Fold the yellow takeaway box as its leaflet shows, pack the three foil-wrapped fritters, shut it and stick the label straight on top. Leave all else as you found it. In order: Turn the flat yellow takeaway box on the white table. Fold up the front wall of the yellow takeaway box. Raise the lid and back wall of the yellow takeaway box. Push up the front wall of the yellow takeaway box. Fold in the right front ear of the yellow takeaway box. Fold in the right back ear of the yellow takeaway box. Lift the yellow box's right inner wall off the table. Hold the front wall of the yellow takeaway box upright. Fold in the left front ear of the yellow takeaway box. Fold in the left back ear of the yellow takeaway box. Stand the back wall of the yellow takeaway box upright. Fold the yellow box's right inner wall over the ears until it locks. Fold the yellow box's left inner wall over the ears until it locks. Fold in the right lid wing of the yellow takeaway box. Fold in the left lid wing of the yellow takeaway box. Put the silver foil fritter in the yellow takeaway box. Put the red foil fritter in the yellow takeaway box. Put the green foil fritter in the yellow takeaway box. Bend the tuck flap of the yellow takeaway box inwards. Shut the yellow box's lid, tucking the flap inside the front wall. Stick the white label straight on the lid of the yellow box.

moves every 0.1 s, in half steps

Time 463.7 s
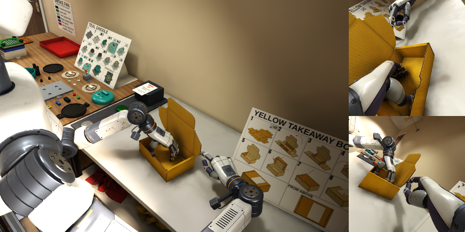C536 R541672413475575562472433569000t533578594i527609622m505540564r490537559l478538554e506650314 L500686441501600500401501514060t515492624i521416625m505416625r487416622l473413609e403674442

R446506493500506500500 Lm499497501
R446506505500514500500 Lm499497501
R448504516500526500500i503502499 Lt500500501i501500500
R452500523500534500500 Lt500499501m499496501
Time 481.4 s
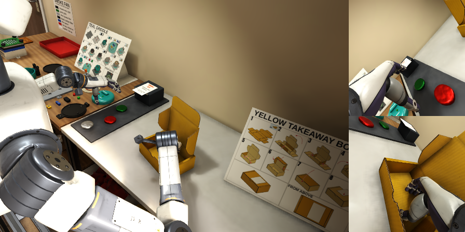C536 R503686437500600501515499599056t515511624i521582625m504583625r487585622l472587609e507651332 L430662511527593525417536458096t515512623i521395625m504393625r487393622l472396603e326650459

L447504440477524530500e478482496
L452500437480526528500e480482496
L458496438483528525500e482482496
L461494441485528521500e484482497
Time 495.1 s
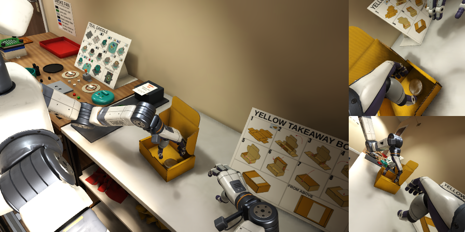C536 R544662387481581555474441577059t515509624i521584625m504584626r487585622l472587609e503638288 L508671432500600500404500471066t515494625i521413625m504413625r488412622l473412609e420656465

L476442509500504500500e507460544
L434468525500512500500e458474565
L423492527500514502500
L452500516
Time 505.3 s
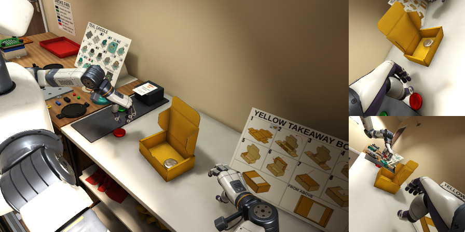C536 R544661387481581555474441577059t515509624i521584625m504584626r487585622l472587609e504638288 L457662468500600500400500491015t516469625i521441626m504438625r488444622l472442609e357633495

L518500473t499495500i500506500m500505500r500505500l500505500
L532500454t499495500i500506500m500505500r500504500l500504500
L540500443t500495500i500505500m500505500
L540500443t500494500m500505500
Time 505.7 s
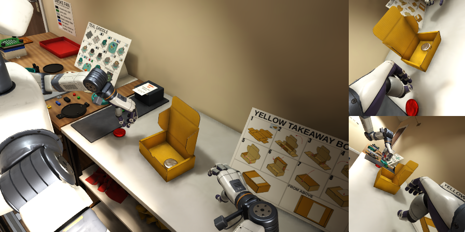C536 R544661387481581555474441577059t515509624i521584625m504584626r487585622l472587609e504638288 L462662461500600500400500491002t515463625i521447626m504444626r488449622l472447609e367640493

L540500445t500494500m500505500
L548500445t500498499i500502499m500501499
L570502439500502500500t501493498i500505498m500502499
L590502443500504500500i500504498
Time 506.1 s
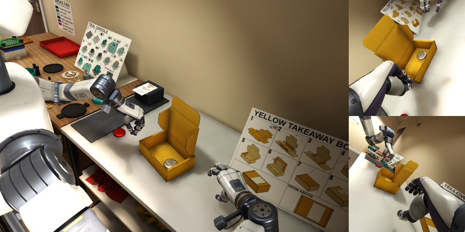C536 R544661387481581555474441577059t515509624i521584625m504584626r487585622l472587609e504638288 L473662449500600500400500492000t515459624i521449626m504448625r488449622l473447609e385648489

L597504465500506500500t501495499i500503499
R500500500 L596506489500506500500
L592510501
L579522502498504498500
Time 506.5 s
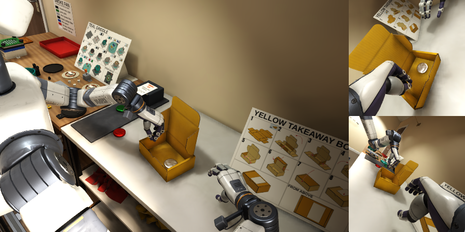C536 R544661387481581555474441577059t515509624i521584625m504584626r487585622l472587609e504638288 L492664444499600500400499495000t515458624i522448626m504449625r488449622l473447609e404649483

L547548502
L518568502500502498500
L502578502
L497570504
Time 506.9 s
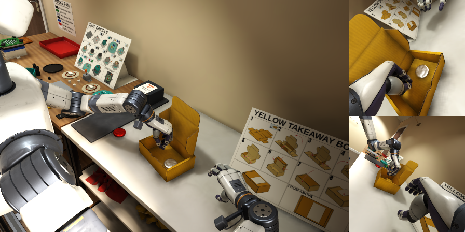C536 R544661387481581555474441577059t515509624i521584625m504584626r487585622l472587609e504638288 L499675444500600500400500497000t515458624i522448626m504449625r488449622l473447609e404653479

L498552502
L500534500
L500524500
L500520500
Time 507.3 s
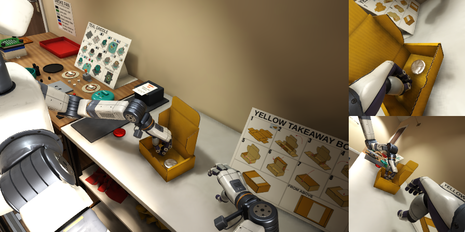C536 R544661387481581555474441577059t515509624i521584625m504584626r487585622l472587609e504638288 L499684445500600500400500497000t515458624i522448626m504449625r488449622l473447609e401655478

L500512500
hold
hold
hold
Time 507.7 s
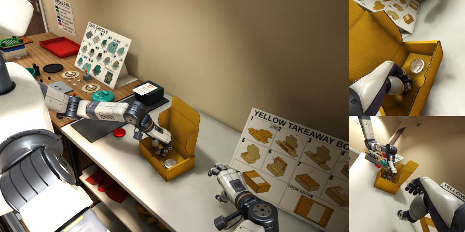C536 R544661387481581555474441577059t515509624i521584625m504584626r487585622l472587609e504638288 L499686445500600500400500497000t515458624i522448626m504449625r488449622l473447609e400656477

L498464500t500498499i499502499m500498500r500498500l499498501
L498430498t500512502i500488502m500485503r499490502l497488502
L498410498t500531501i501467502m500471502r499472502l498470501e530468521
L493416496500500502500t500538500i500463500m500463500r500462499l500466499
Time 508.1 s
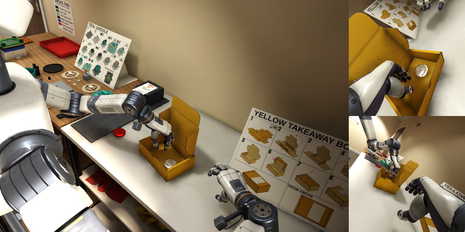C536 R544661387481581555474441577059t515509624i521584625m504584626r487585622l472587609e504638288 L498672444500600500400500497034t515477626i522428628m504428627r487431624l469426612e404652480

L469428500500498502500i499475498m500474498l500476497
L443446498500496500500i499487497m500486498l502488497
L416470499500494500500l502495498
L401486504500492500500
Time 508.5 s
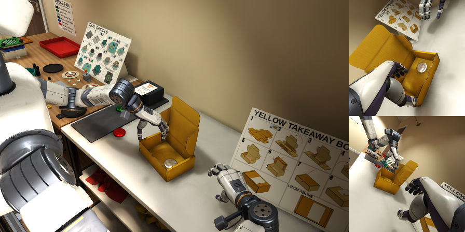C536 R544661387481581556474441577059t515509624i521584625m504584626r487585622l472587609e504638288 L486663444501600500400501494075t515498625i521408625m504408625r487408621l472408608e400649484

L399496522500490502500l501498499
L406500542500486502500
L419502563500482502500
L431504577500480502500
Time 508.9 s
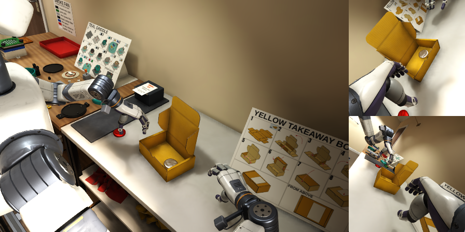C536 R544661387481581556474441577059t515509624i521584625m504584626r487585622l472587609e504638288 L467662453500600500401500483075t515498625i521408625m504408625r487408621l472407607e380647489

L437504585500480502500
L439504585500480500500
L442510584500480500500
L445518576500482500500
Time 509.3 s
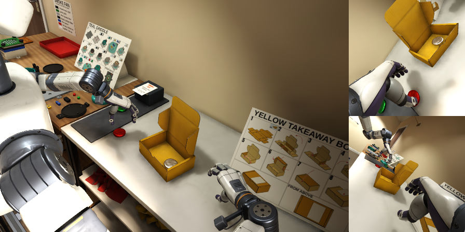C536 R544661387481581556474441577059t515509624i521584625m504584626r487585622l472587609e504638288 L455664471500600500405500469075t515498625i521408625m504408625r487408621l472406607e359637493

L463540551500488500500
L483554523500494500500
L497542505
hold
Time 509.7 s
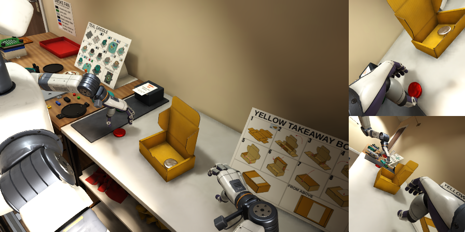C536 R544661387481581555474441577059t515509624i521584625m504584626r487585622l472587609e504638288 L452672476500600500406500466075t515498625i521408625m504408625r487408621l472406607e349634492

hold
hold
L497514504500486500500e503506496
L496526509500472500500
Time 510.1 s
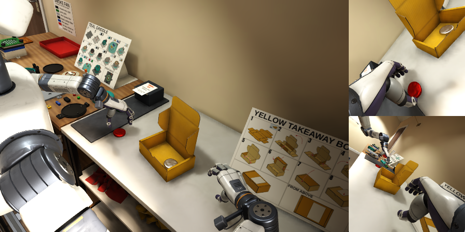C536 R544661387481581555474441577059t515509624i521584625m504584626r487585622l472587609e504638288 L451674476500600500408500460075t515498625i521408625m504408625r487408621l472406607e349634492

L494536511500468500500
L496536509500472500500
L497538505502482502500
L500536502502492500500
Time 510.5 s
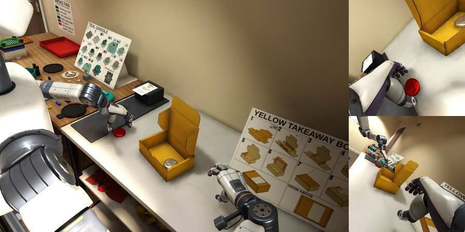C536 R544661387481581555474441577059t515509624i521584625m504584626r487585622l472587609e504638288 L451681478500600500416500445075t515498625i521408625m504408625r487408621l472406607e350640488

L500536500
L500532500
L500520500
hold
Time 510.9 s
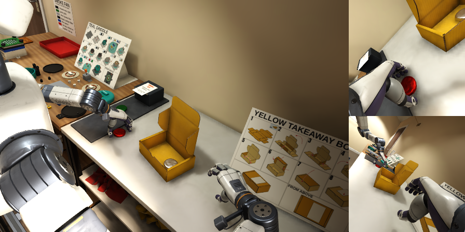C536 R544661387481581555474441577059t515509624i521584625m504584626r487585622l472587609e504638288 L450687478500600500417500445075t515498625i521408625m504408625r487408621l472406607e349642487

L500502500
hold
Lt500496500i500506500m500505500r500506500l500509502
Ll500510502
Lt500496500i500506500m500505500r500506500l500509501
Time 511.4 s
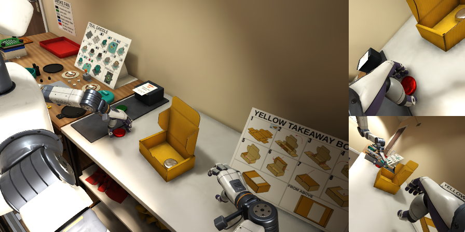C536 R544661387481581555474441577059t515509624i521584625m504584626r487585622l472587609e504638288 L450687478500600500416500445068t515495625i521413625m504412625r487413621l472415609e349642486

Lt500496500i500506500m500505500r500505500l500506500
Lt500496500i500506500m500505500r500505500l500505500
Lt500496500i500505500m500505500r500505500l500505500
Lt500496500i500505500m500505500r500505500l500505500
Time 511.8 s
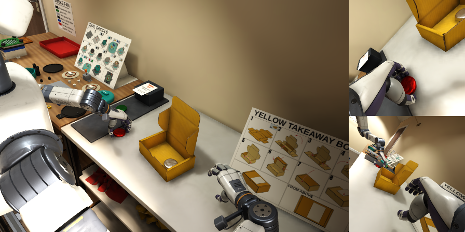C536 R544661387481581555474441577059t515509624i521584625m504584626r487585622l472587609e504638288 L450687478500600500416500445057t515491625i521420625m504417625r487419621l472422609e349642486

Lt500496500i500505500m500505500r500505500l500505500
Lt500496500i500505500m500505500r500505500l500505500
L500500500t500495500i500505500m500505500r500505500l500505500
Lt500499500i500500501m501500500r500504500l500501500
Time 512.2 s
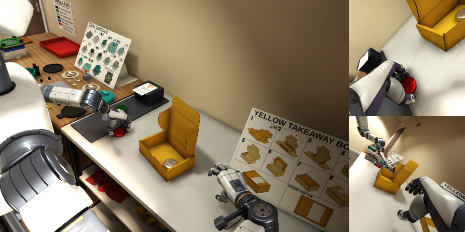C536 R544661387481581555474441577059t515509624i521584625m504584626r487585622l472587609e504638288 L450687478500600500416500445051t515489625i521424625m504422625r487425621l472428609e349642486

Lt501495500i500501500l500498500
Lt501492499i500502499m500501499
Li500503499
Lt500492499i500505499m499504499r500502500l500501500
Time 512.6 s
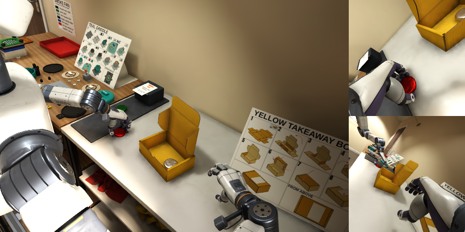C536 R544661387481581555474441577059t515509624i521584625m504584626r487585622l472587609e504638288 L450687478500600500416500445050t515487624i521423625m504421625r487427621l472426609e349642486

Li500506500m500504500
hold
L500494500
L500468500
L500438500
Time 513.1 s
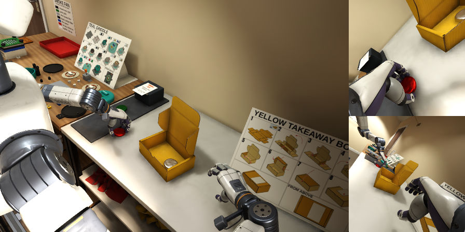C536 R544661387481581555474441577059t515509624i521584625m504584626r487585622l472587609e504638288 L450684478500600500416500445049t515487624i521424626m504422625r487429621l472427609e349641487

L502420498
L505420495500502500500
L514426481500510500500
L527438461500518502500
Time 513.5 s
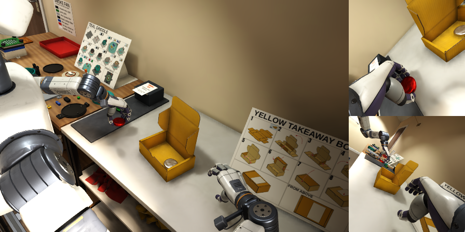C536 R544661387481581555474441577059t515509624i521584625m504584626r487585622l472587609e504638288 L452668476500600500415501447049t515487624i521424626m504422625r487429621l472427609e354638491

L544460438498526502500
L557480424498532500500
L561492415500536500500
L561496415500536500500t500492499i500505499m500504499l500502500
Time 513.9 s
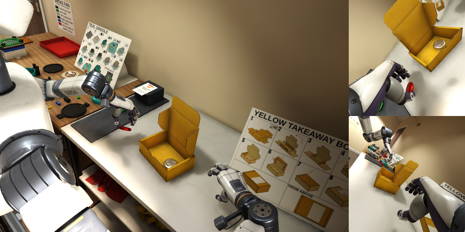C536 R544661387481581555474441577059t515509624i521584625m504584626r487585622l472587609e504638288 L462663462500600500406500466041t515482624i521428625m504424625r487429621l472427609e370645490

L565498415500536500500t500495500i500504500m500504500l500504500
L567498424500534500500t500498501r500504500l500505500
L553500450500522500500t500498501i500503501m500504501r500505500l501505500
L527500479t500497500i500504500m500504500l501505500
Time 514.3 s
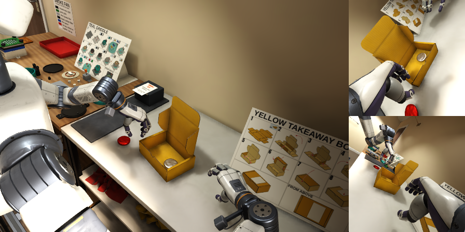C536 R544661387481581555474441577059t515509624i521584625m504584626r487585622l472587609e504638288 L474662447499600500401499488033t515478624i521432625m504428625r487432621l472432609e388650486

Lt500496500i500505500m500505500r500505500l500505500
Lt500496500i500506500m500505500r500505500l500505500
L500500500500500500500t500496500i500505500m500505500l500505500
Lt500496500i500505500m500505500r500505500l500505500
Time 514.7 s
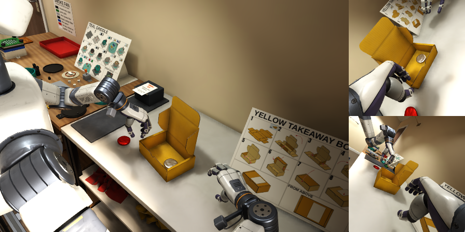C536 R544661387481581555474441577059t515509624i521584625m504584626r487585622l472587609e504638288 L475662447499600500401499488022t515473624i521438626m504434625r487437621l472438609e389650486

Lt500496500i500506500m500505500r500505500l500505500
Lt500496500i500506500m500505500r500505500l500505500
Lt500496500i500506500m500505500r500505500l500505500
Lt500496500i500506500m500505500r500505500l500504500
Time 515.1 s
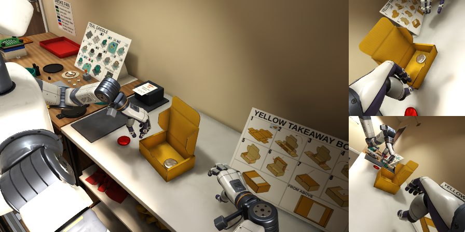C536 R544661387481581555474441577059t515509624i521584625m504584626r487585622l472587609e504638288 L475662446499600500401499488011t515469624i521445626m504441625r487443622l472444609e389650486

Lt500496500m500505500r500505500
Lt500495500m500505500r500504500
L492500507500498500500t500506500i500490500m500491500r500489500l500488500
L474504525500494500500t499519500i500476500m500477500r500474501l500474500
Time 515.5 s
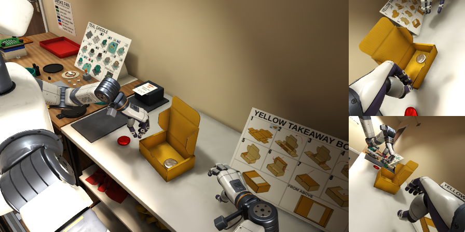C536 R544661387481581555474441577059t515509624i521584625m504584626r487585622l472587609e504638288 L475662447499600500401499488004t516465624i521448626m504444625r487446622l472445609e389650486

L456506544500490500500t499531500i500467500m500471500r500468500l501470501
L448506553500490498500t500536500i500465501m500463500r500465500l500469497
L446506552500490498500t501527499i500470499m500471500r501476500l499477494
L447508550498488500500t501517498m500479499r500482499l501485494
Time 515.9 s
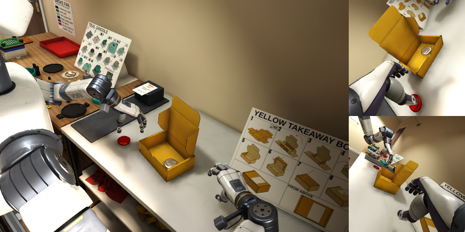C536 R544661387481581555474441577059t515509624i521584625m504584626r487585622l472587609e504638288 L465664457500600501402500481085t515504625i521405627m504403626r487405623l472406608e374647490

L449512549498488500500t500509498i500489497r500490499l501492496
L459522540500490500500r500492499l500493496
L472534529
L487544516r500498500
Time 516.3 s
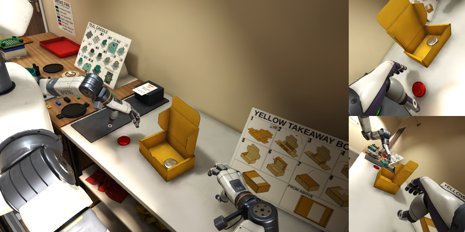C536 R544661387481581556474441577059t515509624i521584625m504584626r487585622l472587609e504638288 L457668465500600500403500474096t515513623i521394624m504394625r488393622l472399604e359641491

L497544505500498500500
L500528500
hold
hold
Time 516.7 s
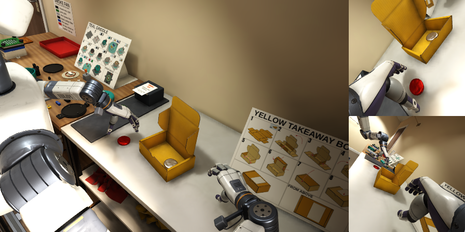C536 R544661387481581555474441577059t515509624i521584625m504584626r487585622l472587609e504638288 L456674465500600500404500474096t515513623i521394624m504394625r488393622l472398604e356642489

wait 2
Li501500500r500513501l499500500
Li502500500m501500500r500540494l502525506
Lm502500500r502562468l506554492
Lm502500500r502551450l507559464
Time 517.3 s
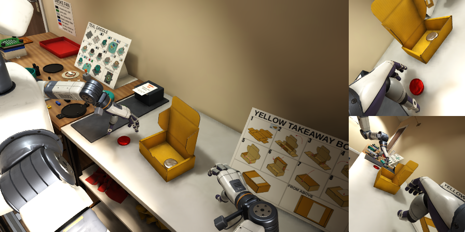C536 R544661387481581555474441577059t515509624i521584625m504584626r487585622l472587609e504638288 L456674465500600500404500474096t515513623i523394624m505394625r487435614l475426609e356642489

Li501500500r502525456l504536453
Lr501505477l501509466
Ll500498488
Lt500498501i500503501m500503500r500499495l500499495
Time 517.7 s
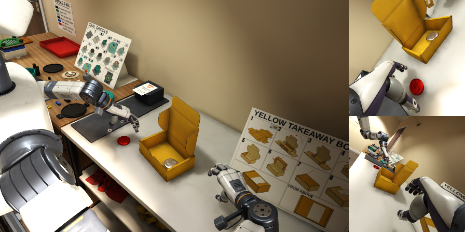C536 R544661387481581555474441577059t515509624i521584625m504584626r487585622l472587609e504638288 L456674465500600500404500473096t515513623i524394624m506394625r490461570l478462562e356642489

L500510502t500488501i500515501m500512500r500499496
L502522502m500512500
L502532502t500486501i500511500m500512500
L502532502t500497500i500499500m500502500
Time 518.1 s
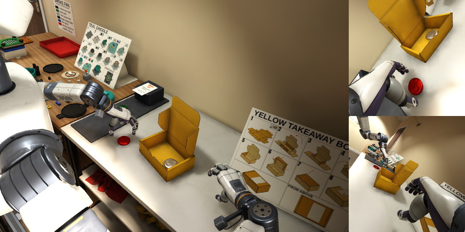C536 R544661387481581555474441577059t515509624i521584625m504584626r487585622l472587609e504638288 L456677466500600500404500473077t515500624i524409625m506406625r490460566l478461560e356643488

L502530502t500488501i500504500m500506500r500500498l501499498
L500524500t500498500i500499500m500501500r500501500l501500500
L500522498t500489500i500506500m500506500r500500499l500500499
L500520500t500501500i500501500m500501500r500500501l500500501
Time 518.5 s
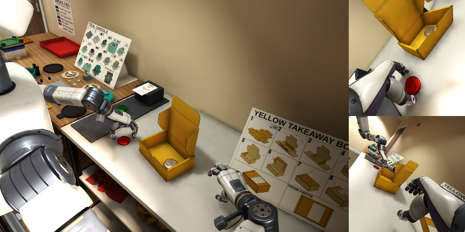C536 R544661387481581555474441577059t515509624i521584625m504584626r487585622l472587609e504638288 L456683466500600500404500474067t515493625i524411626m506410625r490460566l479461559e354644487

L500522500t500490500i500506500m500507500r500499499l500499499
L500522500t500504500i500500499m500501500r500500501l500500501
L500516500
L500506500i500498500
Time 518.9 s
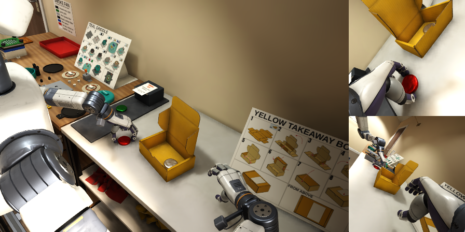C536 R544661387481581555474441577059t515509624i521584625m504584626r487585622l472587609e504638288 L457687466500600500404500474062t515491625i524414625m506414625r490460566l478461560e354645486

Lt500504499
hold
Lt500500499i500503500m500502500
Lt500495500i500505500m500505500
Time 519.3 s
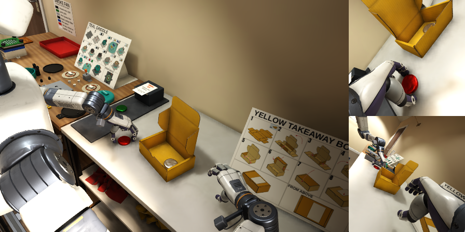C536 R544661387481581555474441577059t515509624i521584625m504584626r487585622l472587609e504638288 L457687466500600500404500473065t515493624i524414625m506413625r490460566l478461560e354646486

Lt500494500i500505500
Lt500494500i500505500m500505500
Lt500495500i500505500m500505500
Lt500495500i500505500m500505500
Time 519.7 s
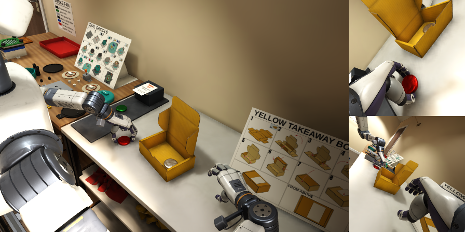C536 R544661387481581555474441577059t515509624i521584625m504584626r487585622l472587609e504638288 L457687466500600500404500474053t515488624i524420625m506420625r490460566l478461560e354645486

Lt500501500i500501500m500505500
Lt500501500m500505500
Lt500496500i500502500m500501500r500500499l501500499
Lt500490500i500504500m500501500r500500497l501500497
hold
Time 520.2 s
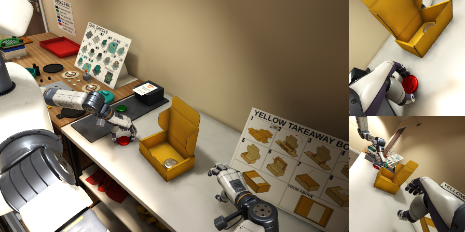C536 R544661387481581555474441577059t515509624i521584625m504584626r487585622l472587609e504638288 L456687466500600500404500474051t515487624i524421626m506422625r490460564l479461558e354645486

Lm500503499r500500497l501500497
Li499505499r500500497l501500497
Lr500500497
Lr500500497l500500498
hold
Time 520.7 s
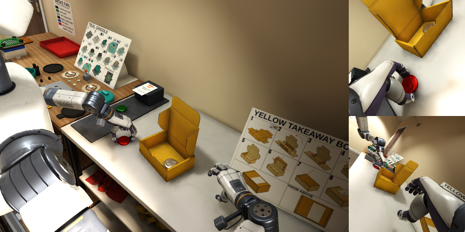C536 R544661387481581555474441577059t515509624i521584625m504584626r487585622l472587609e504638288 L456687466500600500404500473050t515487625i524422625m506422625r490460561l479461555e354645486

L500488500
L500470500t501492499r500499498l500499499
L502456502
L502452502
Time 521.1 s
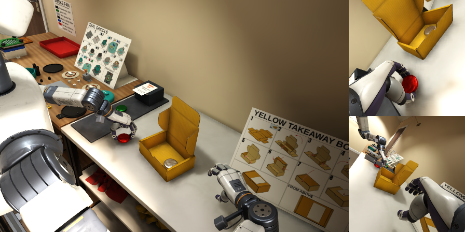C536 R544661387481581555474441577059t515509624i521584625m504584626r487585622l472587609e504638288 L456682466500600500404500473050t515486624i524421625m506422625r490460559l479460553e355644487

L500466500i500504500r499499499l500499499
hold
hold
hold
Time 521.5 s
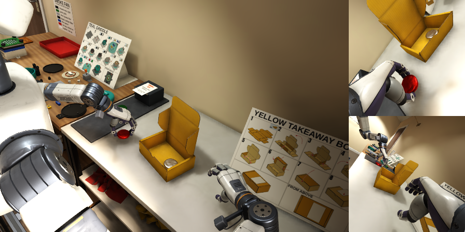C536 R544661387481581555474441577059t515509624i521584625m504584626r487585622l472587609e504638288 L456677466500600500404500473050t515486624i524421625m506422625r490459558l478459552e355643488

L502468498
L505436495500502500500
L519426479500506500500
L535440458500512500500
